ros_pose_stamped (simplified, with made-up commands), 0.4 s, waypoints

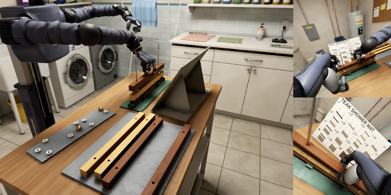R 604 75 130, 1 1 -100, 97 -25 1, 22, tips 16 30 124, 23 67 125, 5 67 125, -10 41 58, -21 38 54. L 469 299 303, 6 -52 -85, -91 33 -26, 19, tips 17 -23 106, 17 -71 107, 6 -44 74, -10 -41 66, -21 -39 59. Base. Camera 785 -1032 550, -15 88 -46, 99 17 -1
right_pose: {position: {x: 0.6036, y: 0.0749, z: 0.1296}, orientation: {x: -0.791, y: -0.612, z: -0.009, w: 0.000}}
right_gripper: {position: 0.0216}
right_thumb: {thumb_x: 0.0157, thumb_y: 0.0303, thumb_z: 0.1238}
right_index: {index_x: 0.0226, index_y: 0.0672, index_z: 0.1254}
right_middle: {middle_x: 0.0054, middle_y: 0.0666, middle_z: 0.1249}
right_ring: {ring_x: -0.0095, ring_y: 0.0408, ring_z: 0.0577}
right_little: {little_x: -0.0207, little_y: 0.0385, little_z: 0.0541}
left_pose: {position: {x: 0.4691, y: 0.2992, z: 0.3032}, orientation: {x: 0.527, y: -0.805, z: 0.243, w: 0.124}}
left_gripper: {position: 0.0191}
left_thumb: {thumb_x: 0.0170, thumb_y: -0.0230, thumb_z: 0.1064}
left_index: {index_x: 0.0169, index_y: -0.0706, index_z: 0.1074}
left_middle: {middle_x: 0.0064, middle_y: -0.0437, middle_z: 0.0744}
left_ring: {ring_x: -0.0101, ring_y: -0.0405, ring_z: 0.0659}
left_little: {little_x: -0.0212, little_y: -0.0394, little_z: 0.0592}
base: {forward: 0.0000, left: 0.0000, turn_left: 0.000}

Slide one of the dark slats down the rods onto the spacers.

right_pose: {position: {x: 0.6030, y: 0.0746, z: 0.1171}, orientation: {x: -0.791, y: -0.612, z: -0.010, w: 0.000}}
right_gripper: {position: 0.0066}
right_thumb: {thumb_x: 0.0199, thumb_y: 0.0657, thumb_z: 0.1067}
right_index: {index_x: 0.0207, index_y: 0.0469, index_z: 0.1186}
right_middle: {middle_x: 0.0052, middle_y: 0.0490, middle_z: 0.1167}
right_ring: {ring_x: -0.0097, ring_y: 0.0410, ring_z: 0.0571}
right_little: {little_x: -0.0201, little_y: 0.0385, little_z: 0.0545}
left_pose: {position: {x: 0.4688, y: 0.2992, z: 0.3036}, orientation: {x: 0.527, y: -0.805, z: 0.244, w: 0.124}}
left_gripper: {position: 0.0193}
left_thumb: {thumb_x: 0.0171, thumb_y: -0.0229, thumb_z: 0.1064}
left_index: {index_x: 0.0167, index_y: -0.0707, index_z: 0.1073}
left_middle: {middle_x: 0.0064, middle_y: -0.0439, middle_z: 0.0738}
left_ring: {ring_x: -0.0101, ring_y: -0.0406, ring_z: 0.0656}
left_little: {little_x: -0.0209, little_y: -0.0395, little_z: 0.0593}
